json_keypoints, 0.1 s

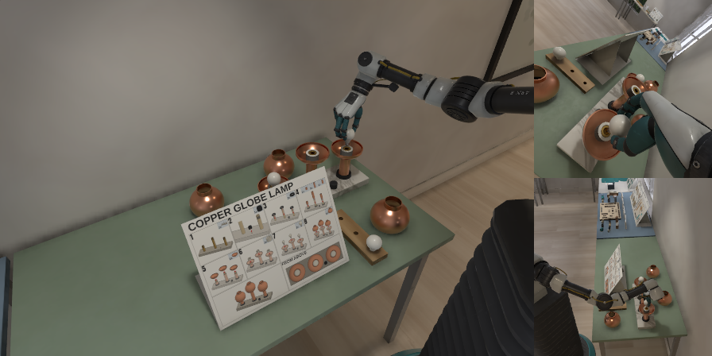R 435 -574 216, 0 0 -100, 62 78 0, 37, tips 16 20 124, 24 72 126, 7 72 125, -10 43 56, -22 41 51. Base. Camera 467 458 857, 19 -75 -64, -98 -21 -5
{"arm": {"points": [435.4, -573.3, 336.2, 417.5, -596.0, 216.3, 453.2, -551.3, 216.1], "thumb": [16.0, 19.8, 124.2], "index": [23.8, 72.0, 125.6], "middle": [6.7, 72.0, 125.2], "ring": [-10.2, 42.8, 56.2], "little": [-21.8, 41.5, 51.2]}, "base": [0.0, 0.0, 0.000]}

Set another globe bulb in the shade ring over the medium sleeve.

{"arm": {"points": [434.8, -573.2, 332.0, 421.4, -590.2, 212.1, 447.9, -557.0, 211.9], "thumb": [17.0, 36.8, 121.2], "index": [22.8, 62.0, 123.6], "middle": [6.5, 64.7, 123.3], "ring": [-10.6, 42.4, 55.6], "little": [-21.0, 40.6, 52.0]}, "base": [-0.1, 0.0, 0.000]}
